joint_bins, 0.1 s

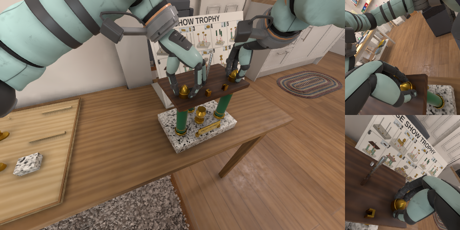R joints 128 73 -71 107 112 -103 96, 620 -160 190, 0 0 -100, 100 0 0, 16, tips 7 24 104, 22 51 105, 4 54 105. L joints 122 43 -58 78 153 -101 -10, 557 -28 190, 1 0 -100, 33 94 0, 16, tips 21 -25 104, 20 -56 105, 3 -51 105. Torso joints 43. Base. Head 0 21. Camera 321 0 366, 67 0 -74, 0 -100 0

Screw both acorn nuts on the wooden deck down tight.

128 128 128 127 128 128 128 56 128 128 128 128 128 128 128 128 128 129 128 128 127 129 127 128 57 128 128 128 128 128 128 128 127 128 128 128 128 128 128 128
